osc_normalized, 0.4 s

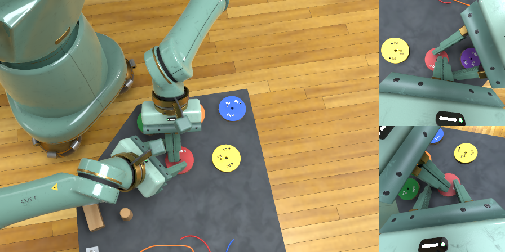R 634 -134 22, 18 67 -72, 97 -23 3, 55. L 640 -129 27, 34 -43 -84, -78 -63 1, 0. Camera 810 -320 849, -20 30 -93, 81 58 1

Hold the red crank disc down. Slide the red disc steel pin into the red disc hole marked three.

[0.000, 0.001, 0.000, 0.000, 0.000, 0.000, -0.01, 0.001, 0.008, 0.061, 0.000, 0.000, 0.000, 1.00]
